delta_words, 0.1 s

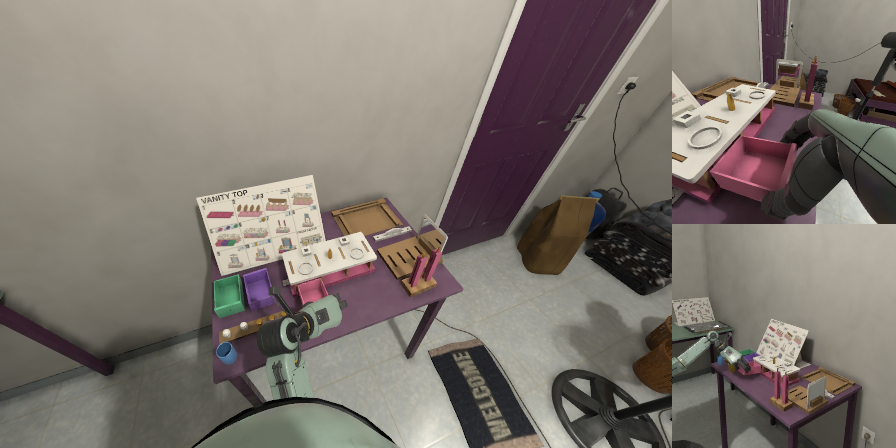R -52 728 391, -18 87 47, 94 0 35, 78, tips 20 7 149, 31 103 150, 8 103 150, -14 52 67. Base. Head -23 43. Camera 805, 0 69 73, 100 0 0

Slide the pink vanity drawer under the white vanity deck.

R right 2 away 2 tipaway 1 close 14t501520499i499490500m500490499r500500500 E500500
